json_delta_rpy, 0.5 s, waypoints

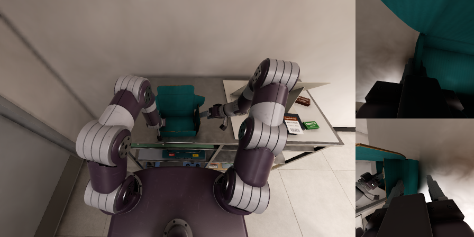R 472 -163 100, 29 58 -76, 23 -81 -54, 62. L 472 114 22, 50 0 -87, 2 -100 1, 13. Base. Head 0 57. Camera 12 -2 783, 54 0 -84, 0 -100 0

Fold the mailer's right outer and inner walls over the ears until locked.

{"right": {"position": {"x": -8.7, "y": 60.6, "z": -13.3}, "rotation": {"roll": 3.8, "pitch": -2.3, "yaw": 1.8}, "grip": 0.80}, "left": {"position": {"x": -0.3, "y": 0.2, "z": -3.7}, "rotation": {"roll": 0.4, "pitch": -1.0, "yaw": -0.1}, "grip": 0.08}, "base": {"forward": 0.0, "left": 0.1, "turn_left": 0.0}}
